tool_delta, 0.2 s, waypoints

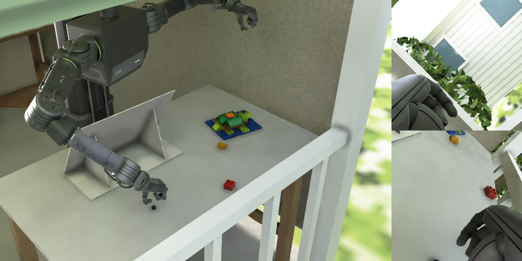R -137 1044 1175, 0 100 0, 83 0 55, 14, tips 14 21 91, 14 58 92, 5 37 63, -8 34 56, -18 33 50. L 212 663 1739, 35 87 -36, -60 50 62, 11, tips 14 -22 90, 14 -56 91, 5 -37 62, -8 -34 55, -18 -33 50. Base. Camera 1077, 0 55 84, 100 0 0

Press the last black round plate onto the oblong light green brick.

R503495530500500501499t500500500i500500500m501500500r500500500l500500500 L501501500500500500499t500500499i501501500m500500499r500499499l500500499 B500500500
